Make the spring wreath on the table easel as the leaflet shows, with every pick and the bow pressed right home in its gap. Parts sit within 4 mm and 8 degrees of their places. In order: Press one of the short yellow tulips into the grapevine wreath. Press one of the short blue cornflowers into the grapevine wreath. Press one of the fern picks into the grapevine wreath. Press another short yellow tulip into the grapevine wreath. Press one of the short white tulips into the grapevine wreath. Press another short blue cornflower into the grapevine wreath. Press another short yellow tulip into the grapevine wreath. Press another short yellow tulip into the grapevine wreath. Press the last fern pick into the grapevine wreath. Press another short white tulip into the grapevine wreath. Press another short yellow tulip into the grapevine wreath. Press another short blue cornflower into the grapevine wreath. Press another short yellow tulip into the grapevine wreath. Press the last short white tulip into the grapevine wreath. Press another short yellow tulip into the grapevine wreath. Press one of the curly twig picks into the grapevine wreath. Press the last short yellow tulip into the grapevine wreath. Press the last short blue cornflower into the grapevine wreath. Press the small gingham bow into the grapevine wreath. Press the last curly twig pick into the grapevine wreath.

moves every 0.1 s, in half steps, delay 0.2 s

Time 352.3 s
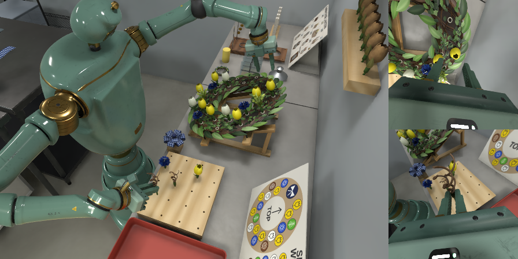C549 R464705360559557557573493432011e361651319 L567664471533594490589466470047e500625528

R570466535492484489500
R563470549492482489500
R553474561492482489500
R544478569492482489500
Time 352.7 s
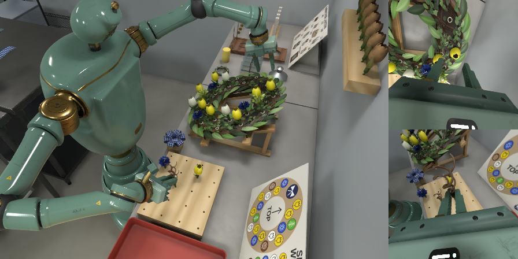C549 R479698366556556561580485442011e377655315 L567664471533594490589466470047e500625528

R538482578491480487500e573500500
R533488585492480489500
R525490589492482489500
R522490591492482489500
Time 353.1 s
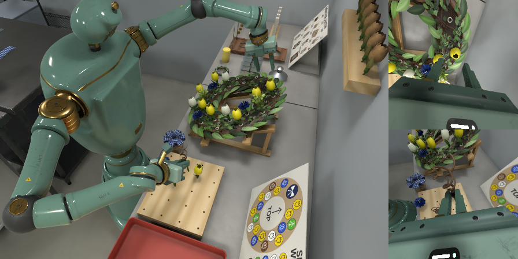C549 R488695380551556566586475454011e393656314 L567665471533594490589466470047e500625528

R520490592494482491500
R522492590494484491500
R522492590494486491500
R521490586495486493500e578486532
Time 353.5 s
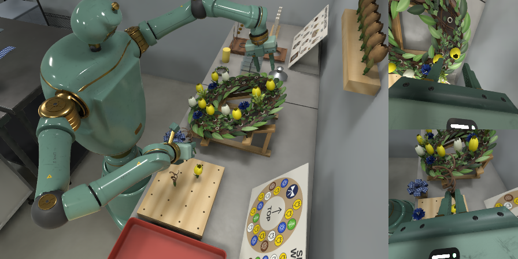C549 R493693399546556569589468467011e409656317 L567664471533594490589466470047e500625528

R522488583495488493500
R525488585495490495500
R525490589497492496500
R527492586499496496500
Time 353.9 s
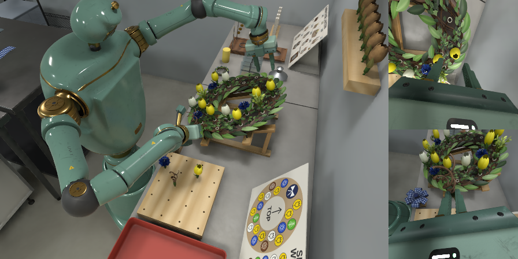C549 R498691417542557571590462478011e425654323 L567664471533594490589466470047e500625528

R528500582499498496500
R531510573
R531524555
R532536537
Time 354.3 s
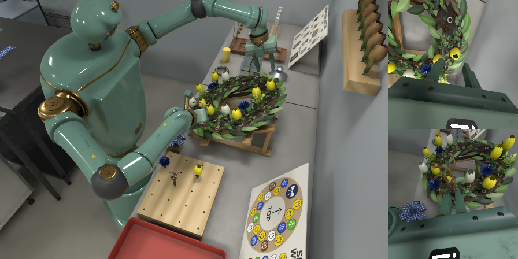C549 R504690435540557572590460481011e441653334 L568664471533594490589466470047e500625528

R528540517
R522540506
R516536499e508516511
R514532497
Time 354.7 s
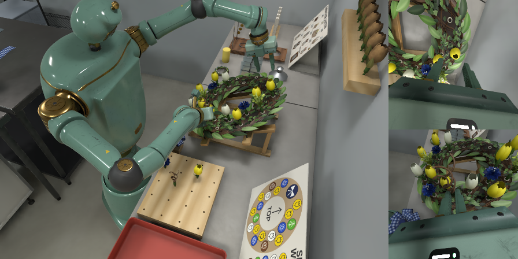C549 R511698442541557572590460481011e449657342 L568664471533594490589466470047e500625528

R513522495
R507514497
hold
R500502498
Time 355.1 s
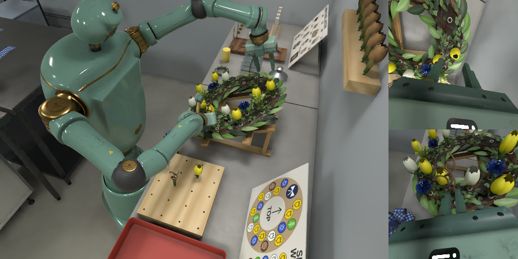C549 R514703442541557572589460481011e450661344 L568664471533594490589466470047e500625528

hold
hold
hold
R498500500
R498502498500500502500
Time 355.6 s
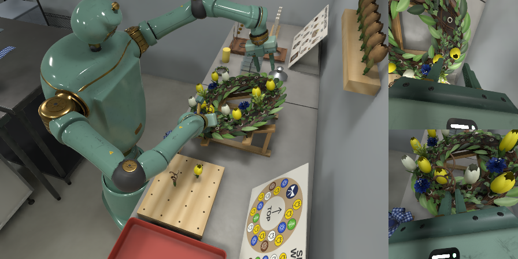C549 R514704441541557571589460481011e450661344 L568664471533594490589466470047e500625528

R500504498
R499504496502500502500
R500504498
R500506498
R502506500
